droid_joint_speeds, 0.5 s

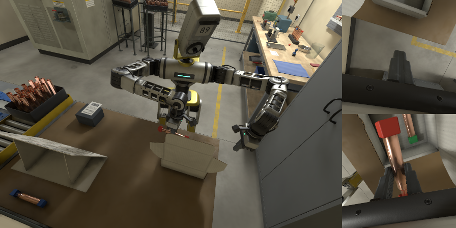R joints 106 16 -98 95 104 -87 2, 420 -18 996, 2 -3 -100, 96 -27 3, 21. L joints 114 55 -111 89 113 -85 -65, 474 282 1011, -2 -19 -98, -99 11 0, 0. Torso joints 390. Base. Camera 931 -20 1630, -71 -3 -70, -11 99 7

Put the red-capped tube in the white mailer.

[-0.40, -0.50, -0.14, -0.67, -0.15, 0.22, -0.34, 1.00, 0.00, 0.00, 0.00, 0.00, 0.00, 0.00, 0.00, 1.00, -0.001, 0.000, 0.000, 0.000]
